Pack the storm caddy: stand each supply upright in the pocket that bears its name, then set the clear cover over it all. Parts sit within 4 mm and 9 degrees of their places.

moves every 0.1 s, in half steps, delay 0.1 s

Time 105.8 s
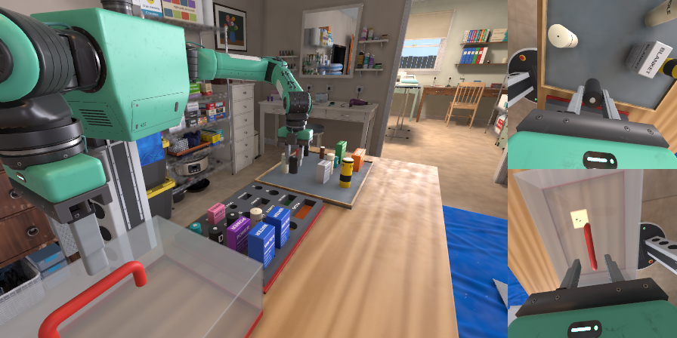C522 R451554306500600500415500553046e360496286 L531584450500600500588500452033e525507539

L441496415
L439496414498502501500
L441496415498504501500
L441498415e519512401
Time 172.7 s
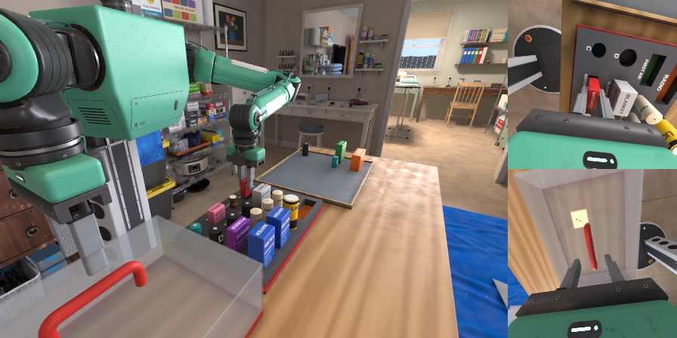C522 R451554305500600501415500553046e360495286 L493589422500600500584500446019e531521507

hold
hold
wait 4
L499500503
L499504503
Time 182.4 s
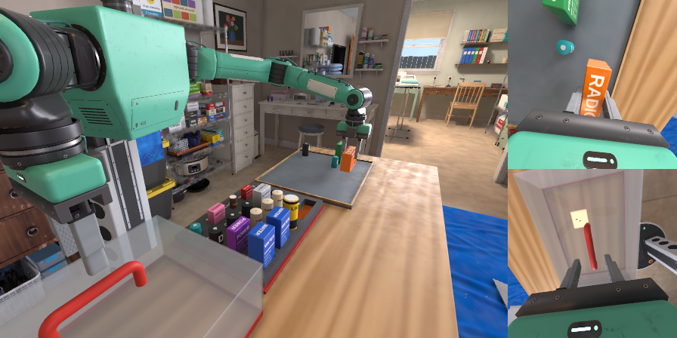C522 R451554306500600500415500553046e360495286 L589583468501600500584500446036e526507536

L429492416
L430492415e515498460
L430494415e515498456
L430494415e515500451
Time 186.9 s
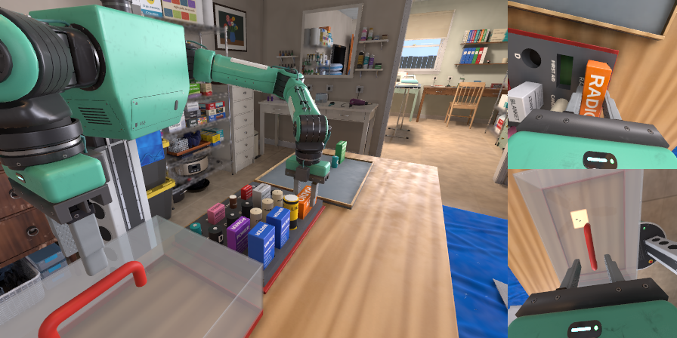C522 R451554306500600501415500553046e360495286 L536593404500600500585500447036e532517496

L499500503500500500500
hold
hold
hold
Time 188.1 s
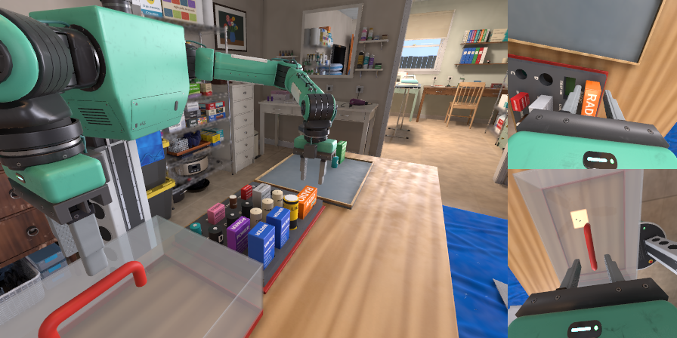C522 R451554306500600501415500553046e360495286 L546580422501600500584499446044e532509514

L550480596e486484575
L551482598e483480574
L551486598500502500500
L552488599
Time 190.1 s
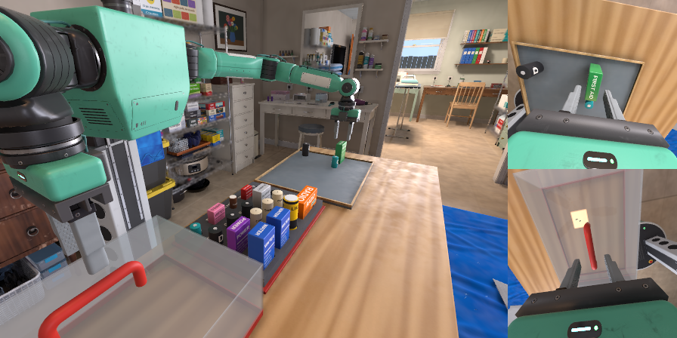C522 R451554306500600500415500553046e360496286 L597577511500600500583500444044e515504556

hold
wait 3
L497500499
hold
L497498499
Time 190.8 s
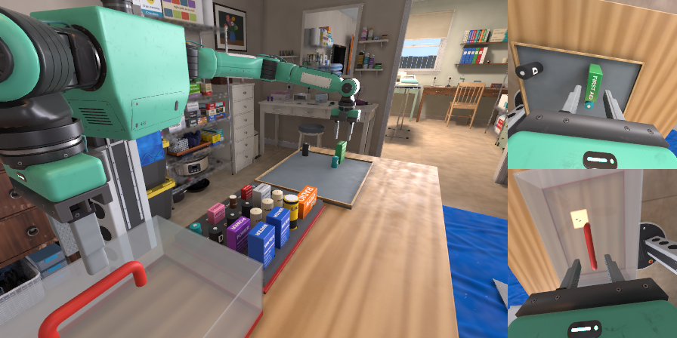C522 R451554306500600500415500553046e360496286 L597577511500600500583500444044e515504556

hold
hold
L500510500
L501522502
L499538503
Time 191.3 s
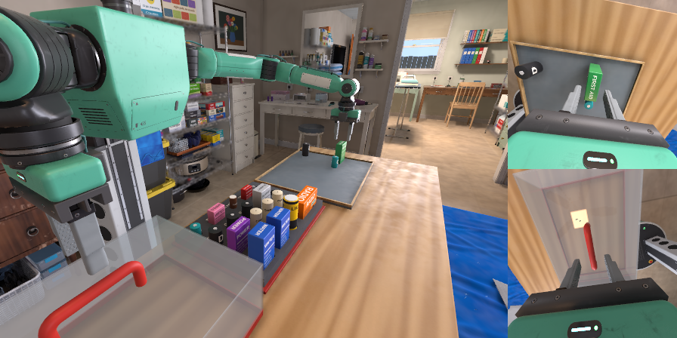C522 R451554306500600500415500553046e360496286 L597579511500600500583500444044e516505555

L499544503
L498538501
L498522501
L498508501
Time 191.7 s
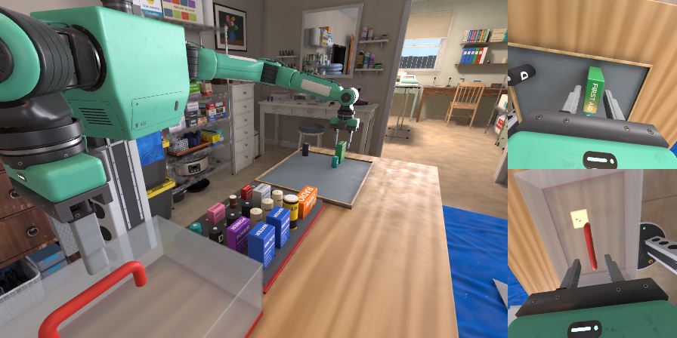C522 R451554306500600500415500553046e360496286 L597587511500600500583500444044e516509554

hold
hold
L498498501500500500480
hold
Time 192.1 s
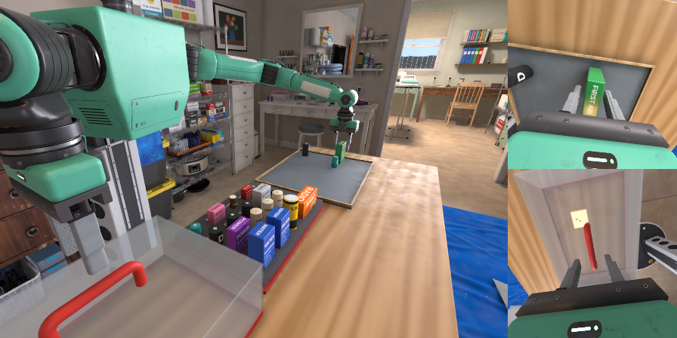C522 R451554306500600500415500553046e360496286 L597588511500600500583500444038e516509554

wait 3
L498498501500500500495
hold
hold
L498488501
L498476501e502486499
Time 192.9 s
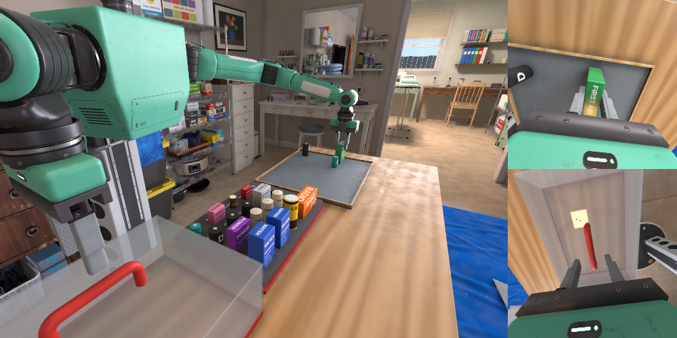C522 R451554306500600500415500553046e360496286 L597587511500600500583500444028e516509554

L497454497e498476505
L492434493e497474508
L481422478500500500500e497474508
L468422460e497470508
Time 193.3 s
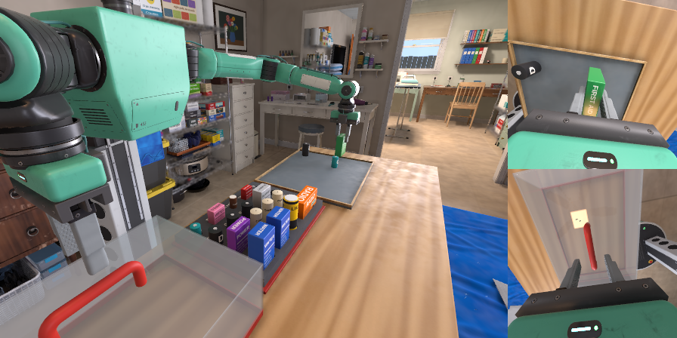C522 R451553306500600500415500553046e360495286 L595574509500600500583500444028e515503557

L455448439
L443474423
L438492418500498500500
L438502416
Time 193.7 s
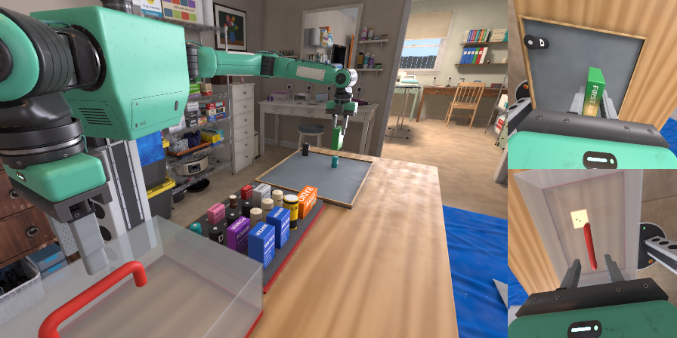C522 R451554306500600500415500553046e360496286 L584567493501600501583500444028e515500557

L438504416e513500481
L436502417e516496477
L436502417e521500469
L436504417e522504466
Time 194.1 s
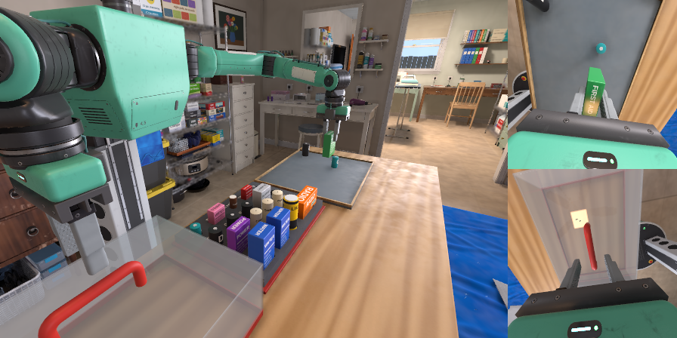C522 R451554306500600500415500553046e360495286 L569569474501600501583500445028e518500553

L438502418498498501500
L438504416
L438502416500498500500
L437504419
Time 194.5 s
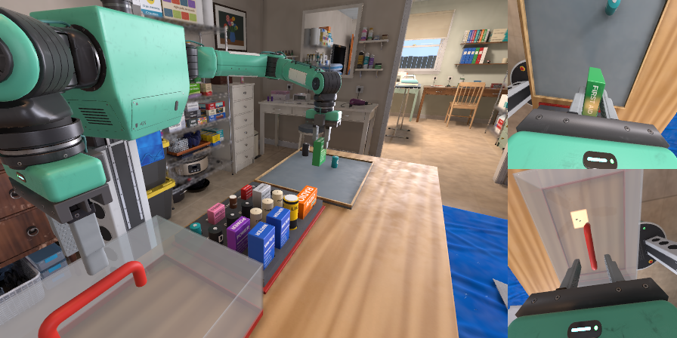C522 R451554306500600500415500553046e360495286 L556570456501600501584500446028e523502543

L437506419e526506442
L438508418e526502437
L438508418
L437510419
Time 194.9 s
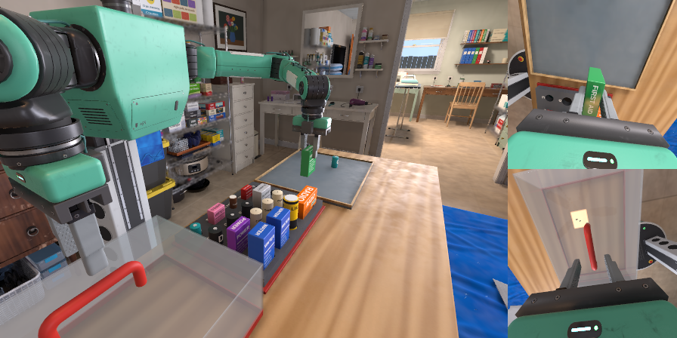C522 R451554306500600500415500553046e360496286 L541572437501600501584500446028e529503529

L439514420498498501500
L440520422
L451524437
L462526451
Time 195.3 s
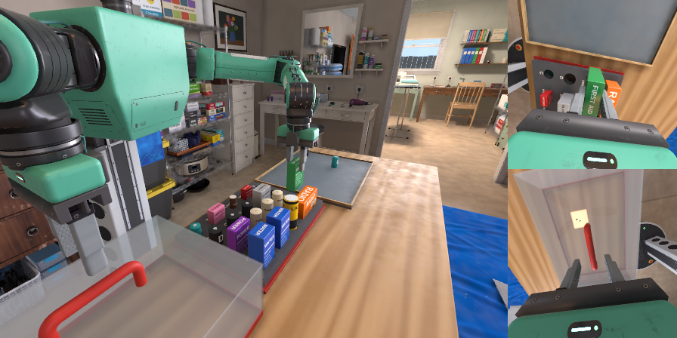C522 R451554305500600501415500553046e360496286 L529576420500600500585500447028e532508514

L474524472
L489518490e501506482
L496510500
hold
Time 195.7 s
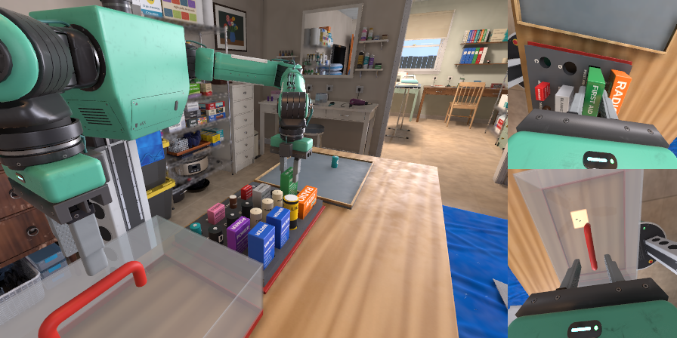C522 R451554306500600501415500553046e360495286 L526581416500600500585500447028e532510509

hold
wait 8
L499500503
L499504503502498499500
L499506503
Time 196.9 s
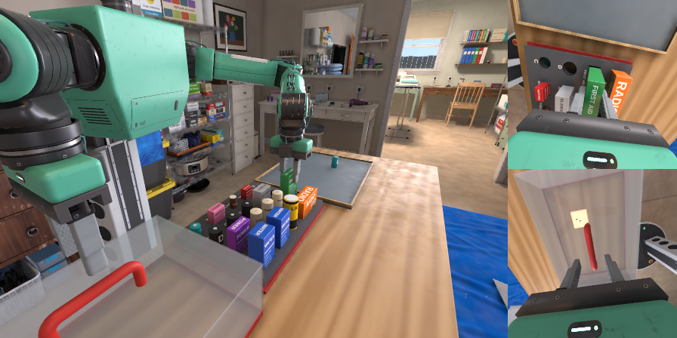C522 R451554306500600501415500553046e360495286 L526581416500600500585500447028e532510509

L499508503500500500500
L499508503
L499508503
L499510503
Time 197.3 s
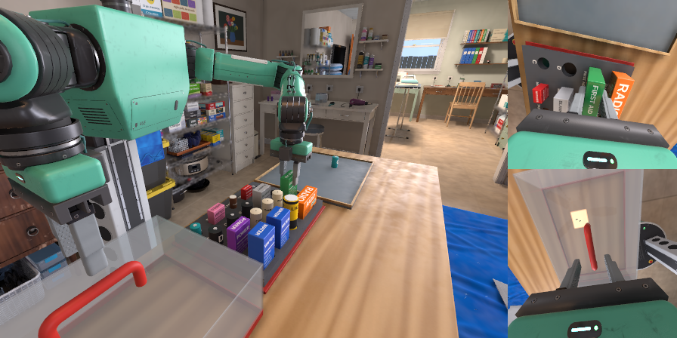C522 R451554305500600501415500553046e360495286 L526583416500600501585500447028e532512509

L499510503
L499508503
L499508503
L499510503
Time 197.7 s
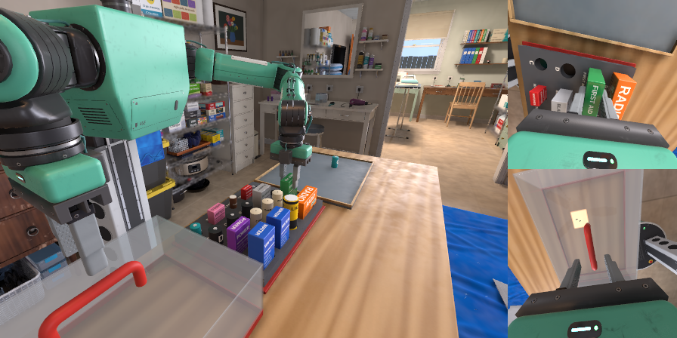C522 R451554305500600501415500553046e360495286 L526586416500600501585500447028e532513508

L499510503
L499508503
hold
hold
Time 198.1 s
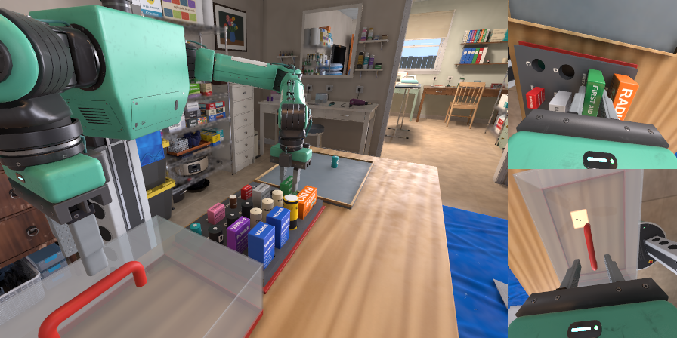C522 R451554306500600500415500553046e360495286 L526588416500600500585500447028e532514508

L498502501500500500510
L498502501500500500508
hold
hold
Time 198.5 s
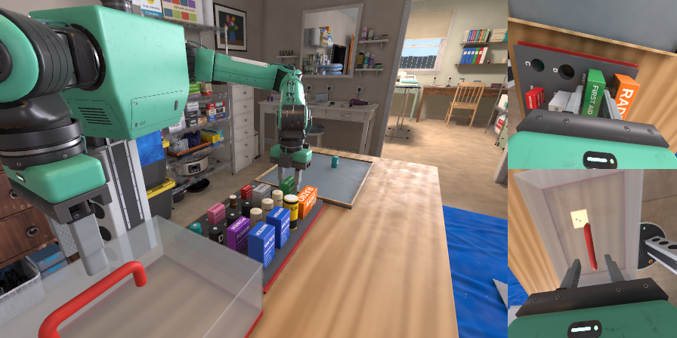C522 R451554305500600501415500553046e360495286 L526589416500600500585500447036e532514508

hold
hold
L499488503
L499474503
L499454507
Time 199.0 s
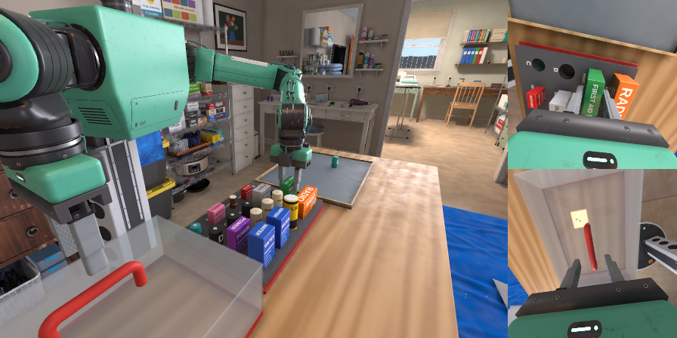C522 R451554305500600501415500553046e360495286 L526586416500600500585500447036e532513509

L502438514
L511432539500498500500
L517436567e494458564
L524456586500498500500e486466585
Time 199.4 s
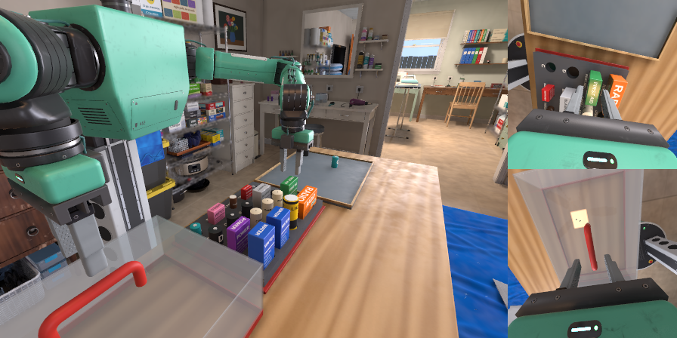C522 R451554305500600501415500553046e360495286 L528572424500600501585500448036e532505518

L527478598500496500500e477482594
L529494601e471490595
L529504603500498500514
L529508601500496500500
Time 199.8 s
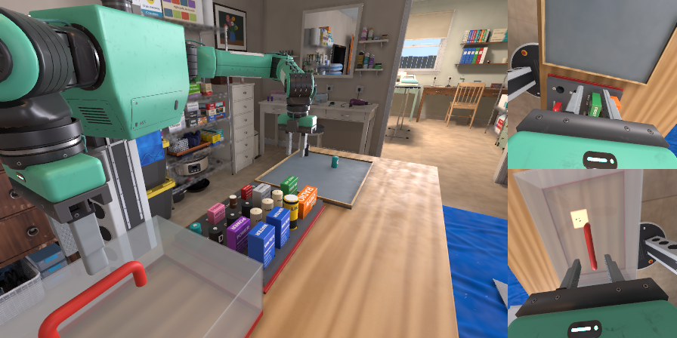C522 R451554306500600501415500553046e360495286 L535570446500600500586500450041e525502539

L529506603
L527506602502496499500
L528508604e452494573
L529508601500498500500e450490569
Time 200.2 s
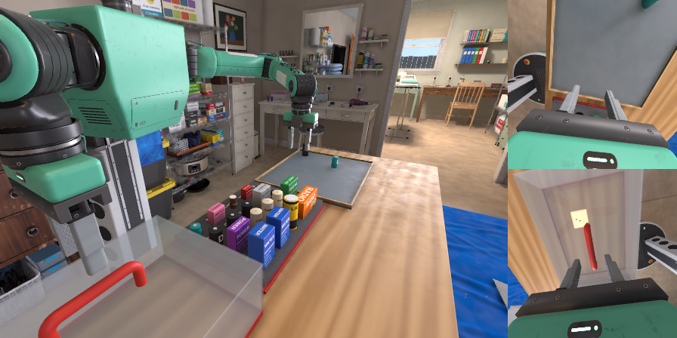C522 R451554306500600501415500553046e360495286 L541572465500600500588500452050e517502553

L529508601500496500500
L529508601
L529508601500496500500
L529508603
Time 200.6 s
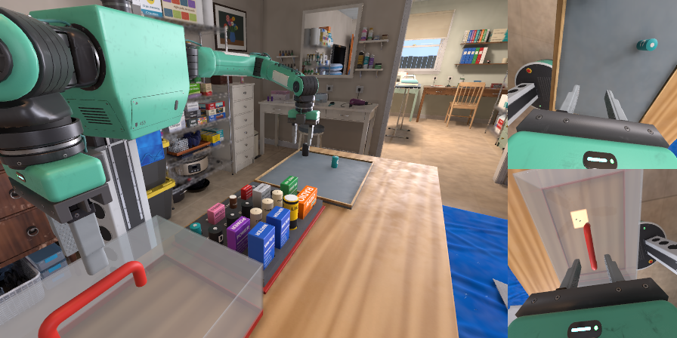C522 R451554306500600500415500553046e360495286 L549574490500600500589500454050e502501571

L529508601502498499500
L528512599502496499500
L528514599
L527516598500496500500e469494523
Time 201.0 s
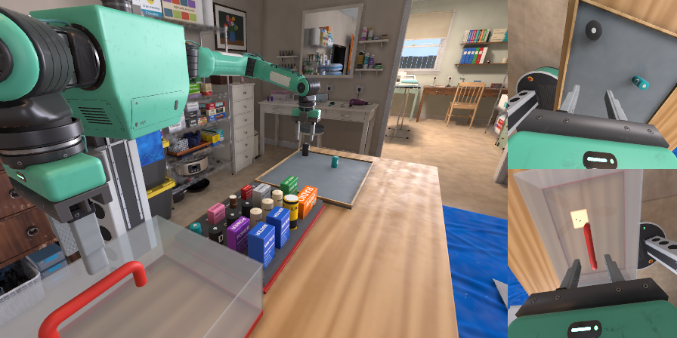C522 R451554306500600500415500553046e360495286 L556577513500600500590500456050e492501579

L526518596e473494519
L523520584e480498514
L517522565502498499500
L510520542
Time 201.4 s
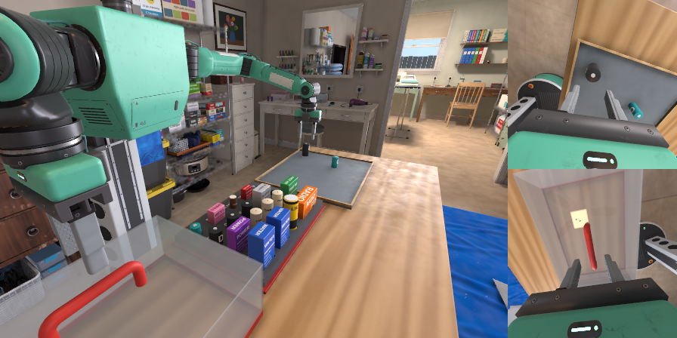C522 R451554306500600500415500553046e360495286 L561582531500600500591500458050e487500583

L505516520
L501508506
L498502501
hold
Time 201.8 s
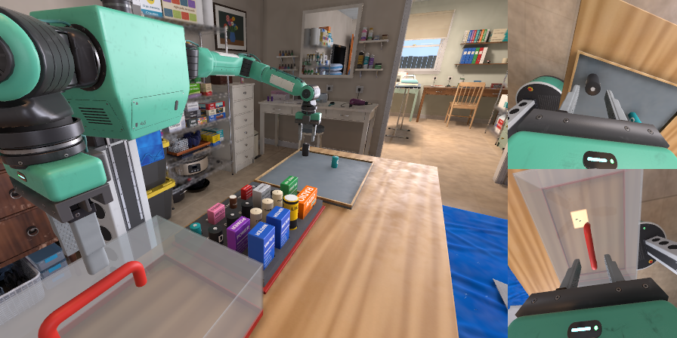C522 R451554306500600500415500553046e360495286 L562584534500600501591500458050e487501583

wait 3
L497498499
L498498496
hold
hold
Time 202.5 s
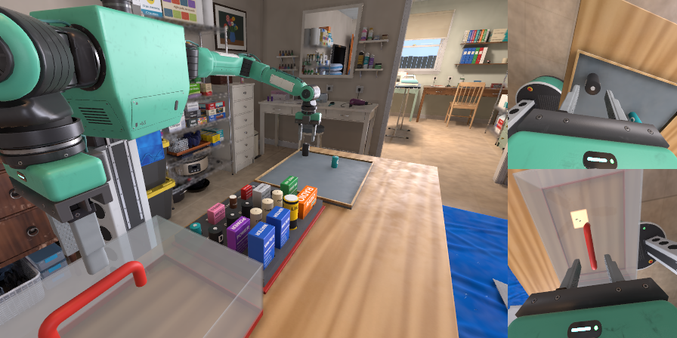C522 R451554306500600500415500553046e360495286 L562584533500600501591500458050e487501583

hold
L498510501
L497522499497500499500
L499538498
L500546500
